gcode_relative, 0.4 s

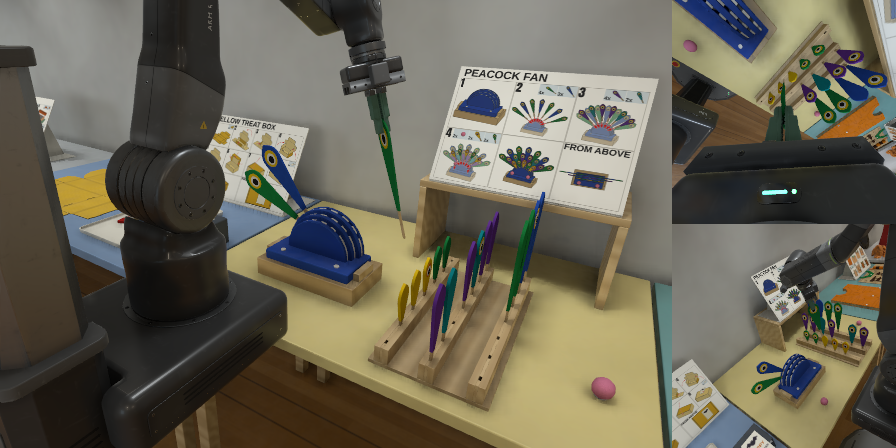R 467 -129 390, 0 -29 -96, 75 -63 19, 3. Base. Camera -319 -504 557, 79 47 -40, 53 -85 3

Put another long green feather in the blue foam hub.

G91 G1 X22.1 Y100.3 Z10.7 A-2.5 B5.4 C14.9 S0.0
